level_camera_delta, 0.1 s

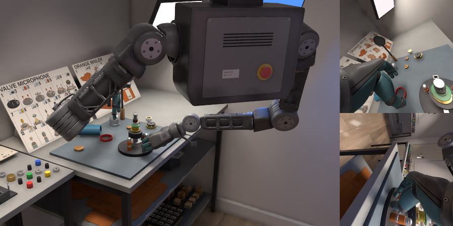R -75 701 1370, -58 62 52, -68 -2 -73, 5, tips 14 32 124, 15 60 126, 6 44 74, -10 40 66. L -214 583 1468, 1 100 0, 2 0 -100, 67, tips 15 -7 124, 23 -89 125, 6 -89 125, -10 -40 66. Base. Camera 738, 1 37 93, 100 -3 0

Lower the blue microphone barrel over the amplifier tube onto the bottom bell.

R505514499499500497501t506500501i501502501m500500499r500500500 L455523526500501500498t500501500i500501500m500502500r500500500
